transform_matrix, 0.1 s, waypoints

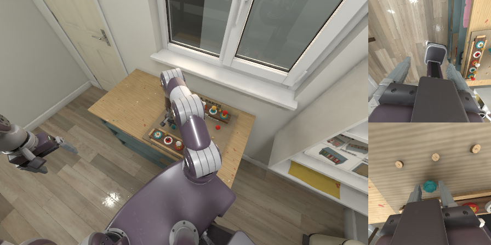R 422 -342 53, 0 0 -100, -95 -30 0, 46. L 415 177 412, 0 0 -100, 0 -100 0, 94. Base. Head -43 57. Camera -6 -48 905, 40 -37 -84, -68 -73 0
right matrix: 0.305 -0.952 -0.004 0.422 -0.952 -0.305 0.000 -0.342 -0.002 0.004 -1.000 0.053; gripper: 0.046
left matrix: 1.000 0.000 -0.002 0.415 0.000 -1.000 0.000 0.177 -0.002 0.000 -1.000 0.412; gripper: 0.094
base: 0.000 0.000 0.000
head: -0.745 1.001

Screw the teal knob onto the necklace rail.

right matrix: 0.304 -0.953 -0.001 0.422 -0.953 -0.304 -0.001 -0.342 0.001 0.001 -1.000 0.044
left matrix: 1.000 0.000 -0.001 0.415 0.000 -1.000 0.000 0.177 -0.001 0.000 -1.000 0.412
head: -0.738 0.999
